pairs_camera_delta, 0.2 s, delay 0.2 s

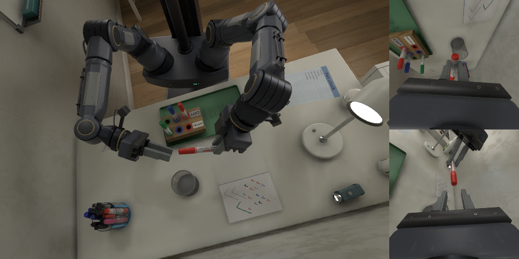R -78 70 585, 95 30 5, -4 26 -96, 34. L 64 49 569, -34 55 76, 6 82 -56, 15. Base. Camera 774, -17 -35 -92

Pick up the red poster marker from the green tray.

R: position x=+14 y=-3 z=-3 rotation rx=-0.1 ry=-1.0 rz=+1.2 | L: position x=+0 y=+0 z=+0 rotation rx=+0.0 ry=-0.1 rz=-0.1 grip=-15 | base forward=+0 left=+0 turn_left=+0.0
